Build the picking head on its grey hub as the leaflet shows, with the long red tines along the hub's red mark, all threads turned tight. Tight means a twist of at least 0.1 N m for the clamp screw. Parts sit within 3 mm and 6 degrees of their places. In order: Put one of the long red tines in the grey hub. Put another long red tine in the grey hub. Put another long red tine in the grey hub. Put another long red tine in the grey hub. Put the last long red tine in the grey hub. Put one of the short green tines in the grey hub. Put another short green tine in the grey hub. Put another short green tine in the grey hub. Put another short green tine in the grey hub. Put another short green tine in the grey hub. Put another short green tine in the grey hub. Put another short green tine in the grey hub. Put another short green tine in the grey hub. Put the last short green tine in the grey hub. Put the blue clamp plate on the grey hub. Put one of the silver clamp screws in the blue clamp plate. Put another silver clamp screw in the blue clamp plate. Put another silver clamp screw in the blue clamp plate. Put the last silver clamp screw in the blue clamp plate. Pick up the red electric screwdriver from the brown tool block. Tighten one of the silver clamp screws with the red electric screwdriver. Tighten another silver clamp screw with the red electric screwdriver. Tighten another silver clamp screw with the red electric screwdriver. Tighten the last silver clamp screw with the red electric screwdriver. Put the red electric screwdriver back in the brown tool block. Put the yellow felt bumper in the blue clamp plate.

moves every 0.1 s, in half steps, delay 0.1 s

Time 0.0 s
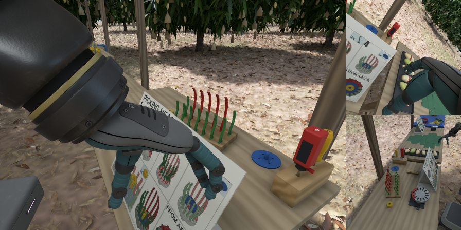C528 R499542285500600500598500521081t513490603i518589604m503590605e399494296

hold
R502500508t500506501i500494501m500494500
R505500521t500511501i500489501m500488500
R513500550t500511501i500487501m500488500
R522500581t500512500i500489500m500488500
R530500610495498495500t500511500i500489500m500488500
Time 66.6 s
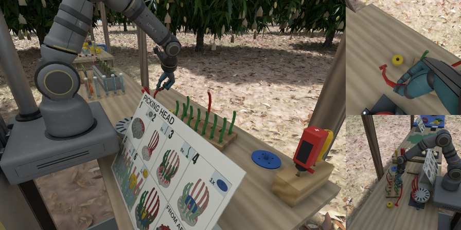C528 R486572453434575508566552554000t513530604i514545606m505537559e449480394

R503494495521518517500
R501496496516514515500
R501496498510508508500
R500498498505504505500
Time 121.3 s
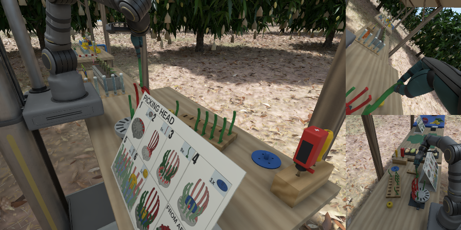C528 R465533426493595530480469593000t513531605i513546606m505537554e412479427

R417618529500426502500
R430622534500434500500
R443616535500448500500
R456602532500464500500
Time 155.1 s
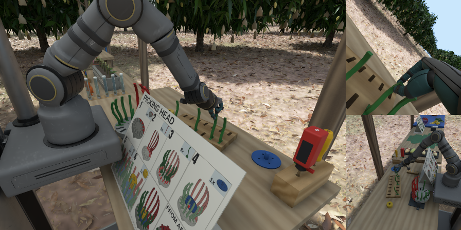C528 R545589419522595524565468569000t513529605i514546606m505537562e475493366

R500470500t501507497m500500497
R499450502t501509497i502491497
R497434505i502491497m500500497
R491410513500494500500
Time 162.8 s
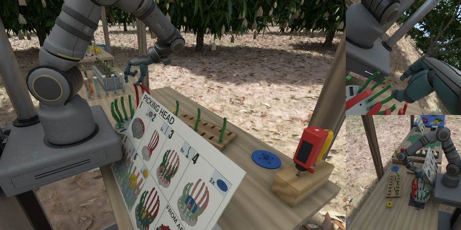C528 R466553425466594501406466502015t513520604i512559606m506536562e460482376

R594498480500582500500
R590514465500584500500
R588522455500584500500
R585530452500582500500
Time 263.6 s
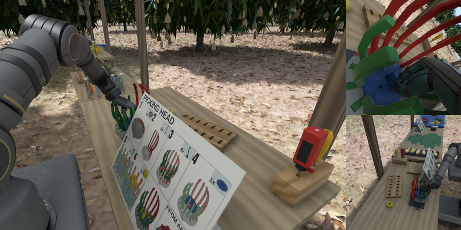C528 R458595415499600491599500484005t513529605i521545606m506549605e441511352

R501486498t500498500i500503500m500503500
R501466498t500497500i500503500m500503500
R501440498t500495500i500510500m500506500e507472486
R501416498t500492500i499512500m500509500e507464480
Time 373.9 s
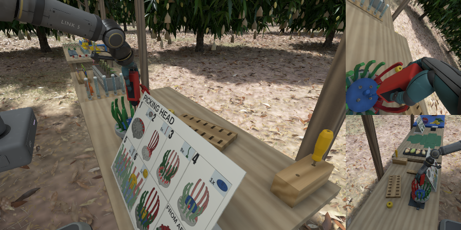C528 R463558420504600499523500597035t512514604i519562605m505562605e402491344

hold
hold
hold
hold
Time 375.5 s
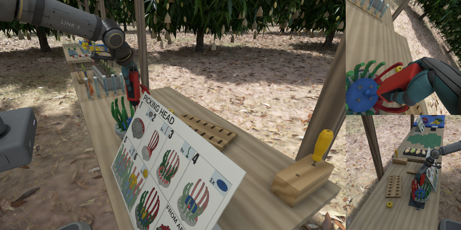C528 R463558420504600499523500597035t512514604i520562605m505562605e402491344

hold
hold
hold
hold
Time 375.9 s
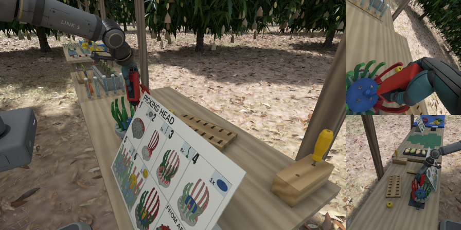C528 R463558420504600499523500597035t512514604i520562605m505562605e402491344

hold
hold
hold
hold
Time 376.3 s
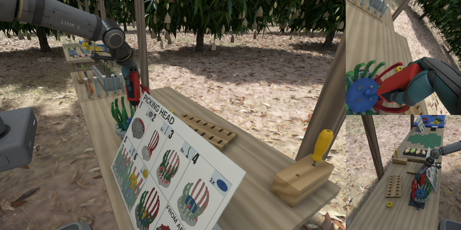C528 R463558420504600499523500597035t512514604i520562605m505562605e402491344

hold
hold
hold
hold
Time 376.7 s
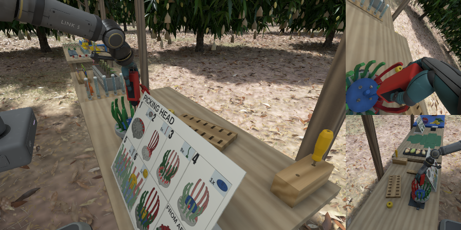C528 R463558420504600499523500597035t512514604i520562605m505562605e402491344

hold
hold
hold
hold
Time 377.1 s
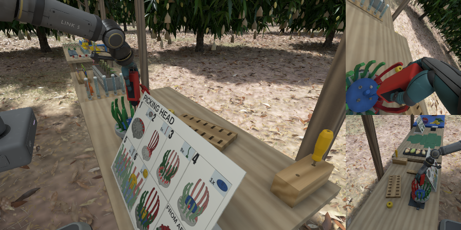C528 R463558420504600499523500597035t512514604i520562605m505562605e402491344

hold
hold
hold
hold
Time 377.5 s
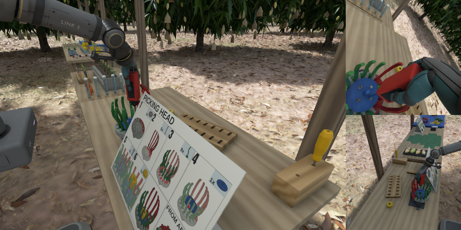C528 R463558420504600500523500597035t512514604i520562605m505562605e402491344

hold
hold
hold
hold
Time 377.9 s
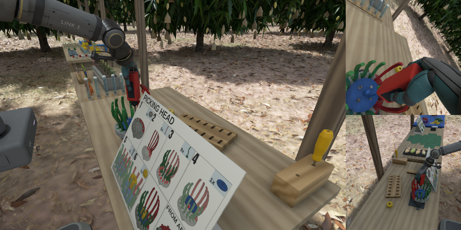C528 R463558420504600499523500597035t512514604i520562605m505562605e402491344

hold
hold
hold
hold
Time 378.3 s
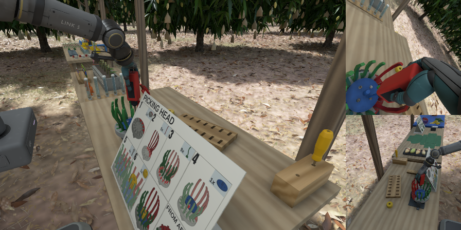C528 R463558420504600499523500597035t512514604i520562605m505562605e402491344

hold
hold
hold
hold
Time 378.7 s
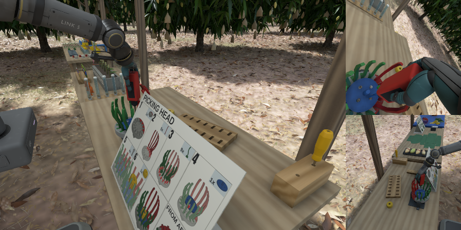C528 R463558420504600499523500597035t512514604i520562605m505562605e402491344

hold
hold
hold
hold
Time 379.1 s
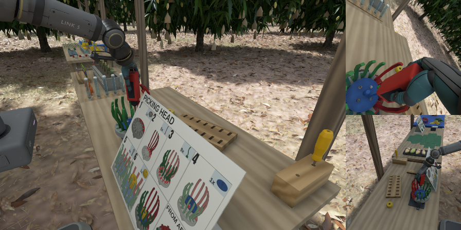C528 R463558420504600499523500597035t512514604i520562605m505562605e402491344

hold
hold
R503522497
hold
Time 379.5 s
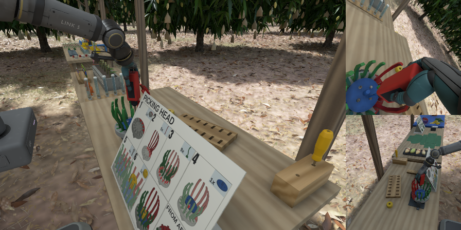C528 R463558420504600500523500597035t512514604i520562605m505562605e402491344

hold
hold
hold
hold
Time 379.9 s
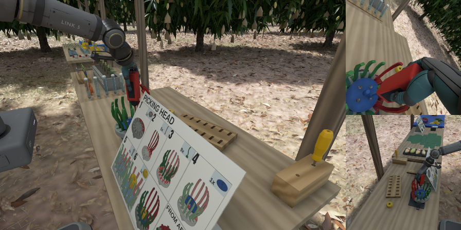C528 R463558420504600500523500597035t512514604i520562605m505562605e402491344

hold
hold
hold
hold
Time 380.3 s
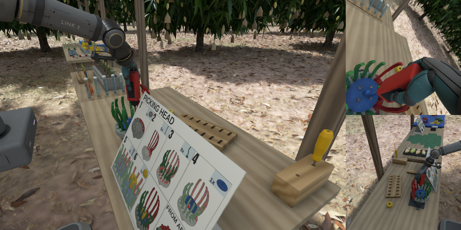C528 R463558420504600500523500597035t512514604i520562605m505562605e402491344

hold
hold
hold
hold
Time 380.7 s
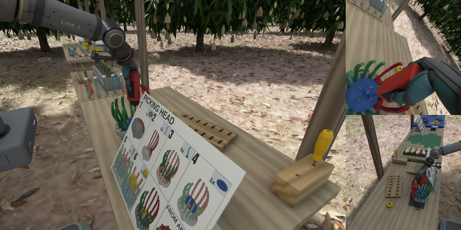C528 R463558420504600500523500597035t512514604i520562605m505562605e402491344

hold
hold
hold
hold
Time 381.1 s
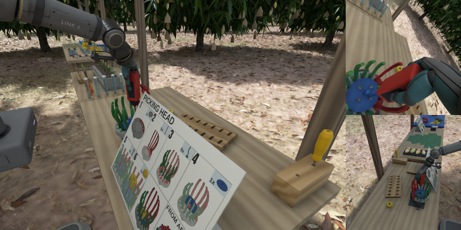C528 R463558420504600500523500597035t512514604i520562605m505562605e402491344

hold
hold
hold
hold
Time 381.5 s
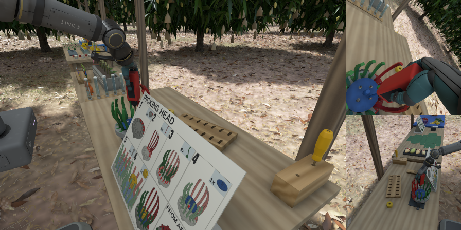C528 R463558420504600500523500597035t512514604i520562605m505562605e402491344

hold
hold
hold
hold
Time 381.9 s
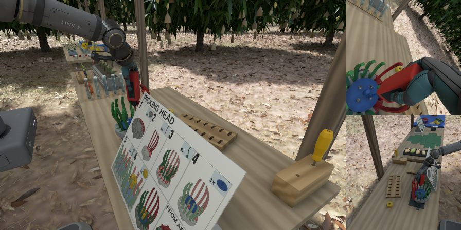C528 R463558420504600500523500597035t512514604i520562605m505563605e402491344

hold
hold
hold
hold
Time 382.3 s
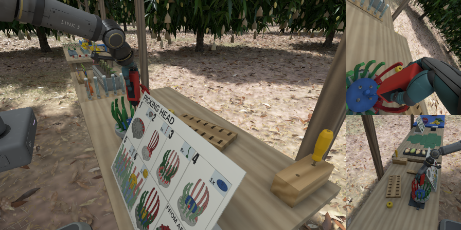C528 R463558420504600500523500597035t512514604i520562605m505563605e402491344

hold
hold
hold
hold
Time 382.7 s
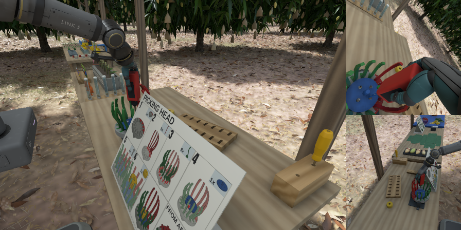C528 R463558420504600500523500597035t512514604i520562605m505563605e402491344

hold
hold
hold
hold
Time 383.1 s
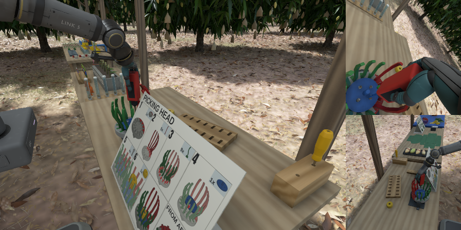C528 R463558420504600500523500597035t512514604i520562605m505563605e402491344

R501524498
R501526498
hold
hold
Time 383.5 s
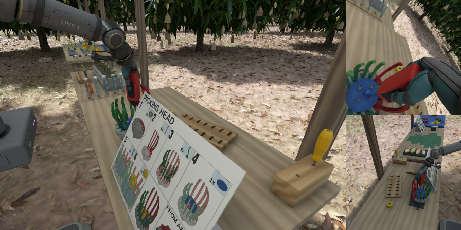C528 R463558420504600500523499597035t511514604i520562605m505563605e402491344

R503526497
hold
hold
hold
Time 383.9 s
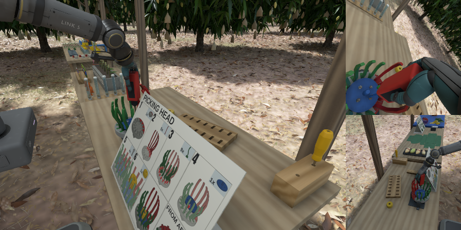C528 R463558420504600500523499597035t511514604i520562605m505563605e402491344

hold
hold
hold
hold
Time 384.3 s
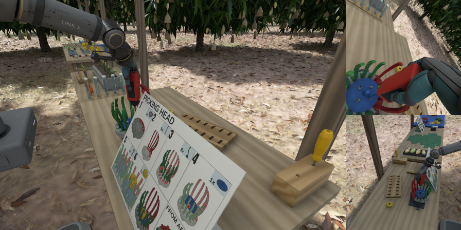C528 R463558420504600500523499597035t511514604i520562605m505563605e402491344

hold
hold
hold
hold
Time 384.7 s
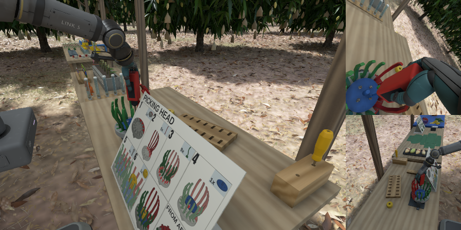C528 R463558420504600500523499597035t511514604i520562605m505563605e402491344

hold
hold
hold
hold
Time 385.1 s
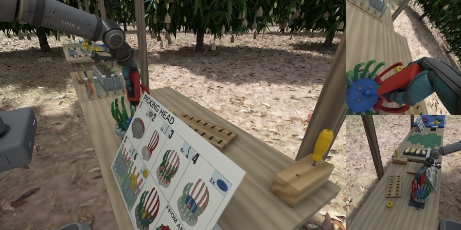C528 R463558420504600500523499597035t511514604i520562605m505563605e402491344

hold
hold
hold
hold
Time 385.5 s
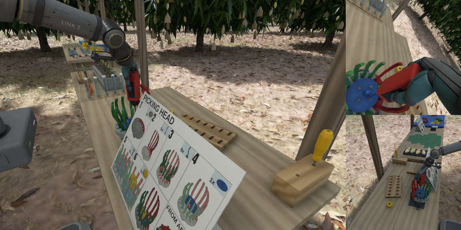C528 R463558420504600500523499597035t511514604i520562605m505563605e402491344

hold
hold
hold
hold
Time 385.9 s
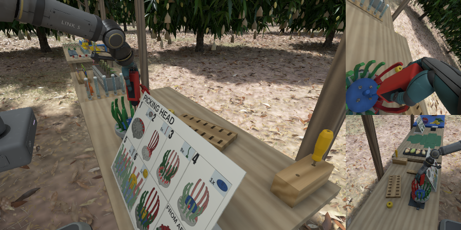C528 R463558420504600500523499597035t511514604i520562605m505563605e402491344

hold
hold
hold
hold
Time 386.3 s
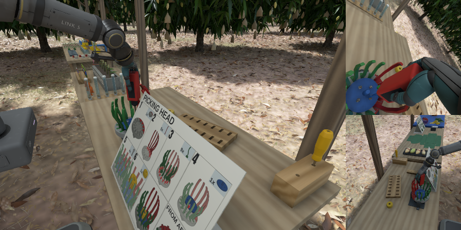C528 R463558420504600500523499597035t511514604i520562605m505563605e402491344

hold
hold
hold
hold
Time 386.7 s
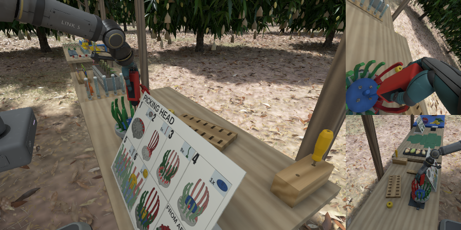C528 R463558420504600500523499597035t511514604i520562605m505563605e402491344

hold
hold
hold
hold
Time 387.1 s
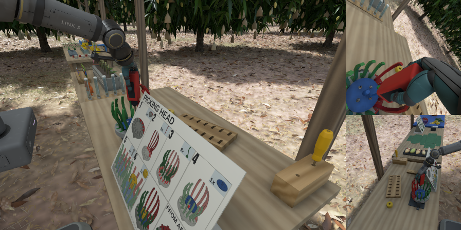C528 R463558420504600500523499597035t511514604i520562605m505563605e402491344

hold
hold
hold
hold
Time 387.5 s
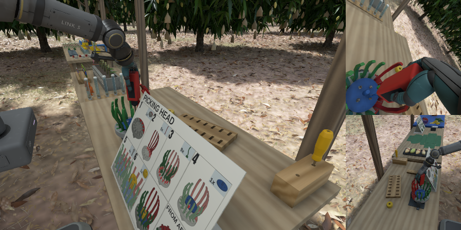C528 R463558420504600500523499597035t511514604i520562605m505563605e402491344

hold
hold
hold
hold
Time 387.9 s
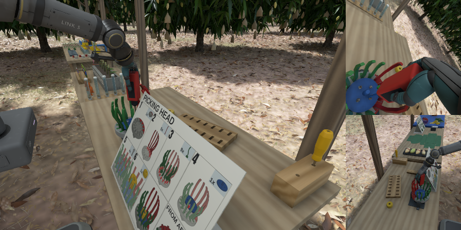C528 R463558420504600500523499597035t511514604i520562605m505563605e402491344

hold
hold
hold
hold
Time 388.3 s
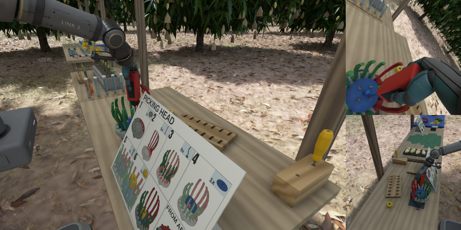C528 R463558420504600500523499597035t511514604i520562605m505563605e402491344

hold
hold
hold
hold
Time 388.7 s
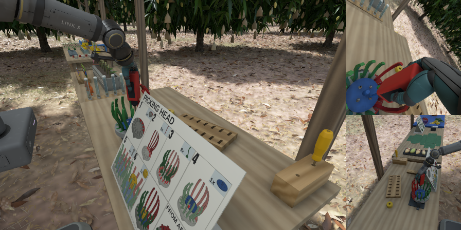C528 R463558420504600500523499597035t511514604i520562605m505563605e402491344

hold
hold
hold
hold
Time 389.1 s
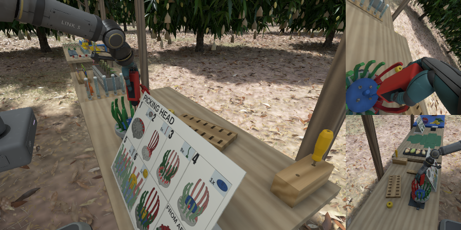C528 R463558420504600500523499597035t511514604i520562605m505563605e402491344

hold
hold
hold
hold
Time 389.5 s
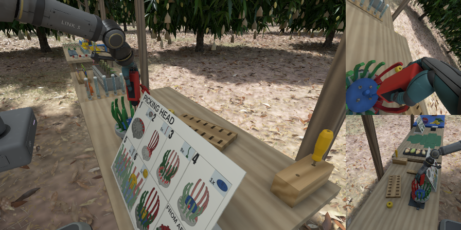C528 R463558420504600500523499597035t511514604i520562605m505563605e402491344

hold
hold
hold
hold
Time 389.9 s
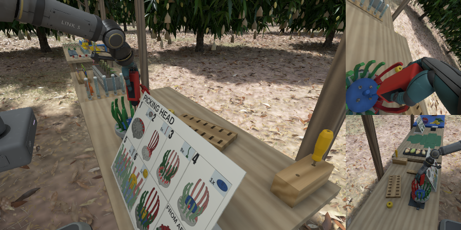C528 R463558420504600500523499597035t511514604i520562605m505563605e402491344

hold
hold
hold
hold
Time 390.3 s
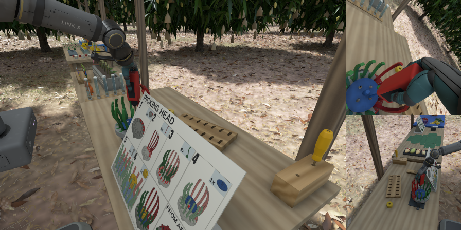C528 R463558420504600500523499597035t511514604i520562605m505563605e402491344

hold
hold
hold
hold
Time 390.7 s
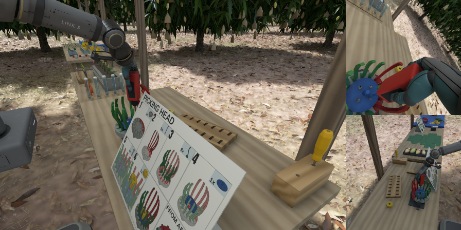C528 R463558420504600500523499597035t511514604i520562605m505563605e402491344

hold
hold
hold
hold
